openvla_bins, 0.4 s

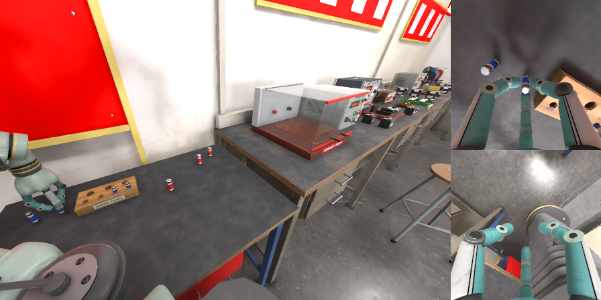R 418 256 232, 1 86 51, -67 38 -64, 50, tips 0 -33 146, 29 16 147, -28 17 147. L -601 194 555, 0 86 51, -4 -51 86, 20, tips 0 17 147, 15 -9 147, -17 -9 146. Base. Head 40 30. Camera 1299, 0 -86 -51

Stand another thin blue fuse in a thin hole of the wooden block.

128 128 128 128 128 128 89 128 128 128 128 128 128 128 128 128 128 128 128 128 128 128 0 128 124 128 124 130 128 131 129 128 128 128 128 128 128
